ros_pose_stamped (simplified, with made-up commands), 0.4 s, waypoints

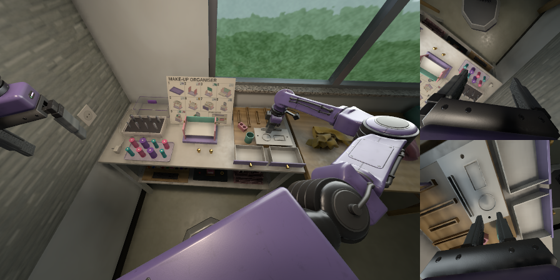R 435 -558 118, 0 1 -100, -77 64 0, 30. L 437 208 469, 0 0 -100, 0 100 0, 94. Base. Head -26 54. Camera 115 -32 730, 52 -25 -81, -43 -90 0
right_pose: {position: {x: 0.4350, y: -0.5576, z: 0.1183}, orientation: {x: -0.425, y: 0.905, z: 0.003, w: 0.001}}
right_gripper: {position: 0.0299}
left_pose: {position: {x: 0.4374, y: 0.2075, z: 0.4689}, orientation: {x: 0.000, y: 1.000, z: 0.000, w: 0.000}}
left_gripper: {position: 0.0940}
base: {forward: 0.0000, left: 0.0000, turn_left: 0.000}
head: {pan: -0.450, tilt: 0.951}

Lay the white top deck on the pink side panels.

right_pose: {position: {x: 0.4036, y: -0.6383, z: 0.0851}, orientation: {x: -0.507, y: 0.862, z: -0.003, w: -0.002}}
left_pose: {position: {x: 0.4375, y: 0.2075, z: 0.4689}, orientation: {x: 0.000, y: 1.000, z: 0.000, w: 0.000}}
